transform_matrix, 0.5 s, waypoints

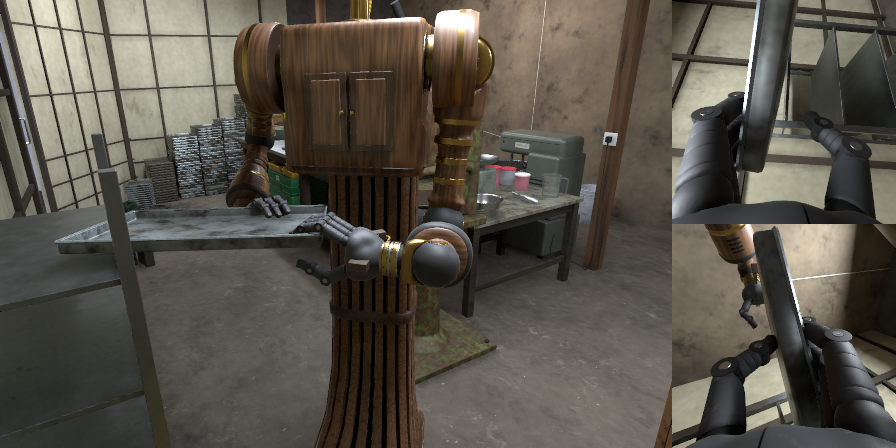R 225 -151 1122, 60 73 32, -21 -25 95, 0, tips 0 -14 143, 23 6 144, 0 3 143, -23 7 143. L 409 -20 1131, -7 -100 2, 0 -2 -100, 45, tips 0 32 145, 23 -30 147, 0 -31 146, -23 -31 146. Camera 1093 246 1426, -91 -27 -33, -28 96 -3
right matrix: -0.769 -0.208 0.605 0.225 0.640 -0.249 0.727 -0.151 -0.001 0.946 0.324 1.122; gripper: 0.000; thumb: 0.000 -0.014 0.143; index: 0.023 0.006 0.144; middle: 0.000 0.003 0.143; ring: -0.023 0.007 0.143
left matrix: -0.998 0.003 -0.071 0.409 0.070 -0.016 -0.997 -0.020 -0.004 -1.000 0.016 1.131; gripper: 0.045; thumb: 0.000 0.032 0.145; index: 0.023 -0.030 0.147; middle: 0.000 -0.031 0.146; ring: -0.023 -0.031 0.146

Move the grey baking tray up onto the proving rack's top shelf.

right matrix: -0.774 -0.219 0.594 0.225 0.633 -0.267 0.727 -0.159 -0.001 0.938 0.345 1.123; thumb: 0.000 0.013 0.126; index: 0.023 -0.006 0.138; middle: 0.000 -0.004 0.140; ring: -0.023 0.002 0.142
left matrix: -0.997 0.002 -0.071 0.410 0.071 -0.017 -0.997 -0.006 -0.004 -1.000 0.016 1.135; gripper: 0.046; index: 0.023 -0.030 0.146; ring: -0.023 -0.029 0.146
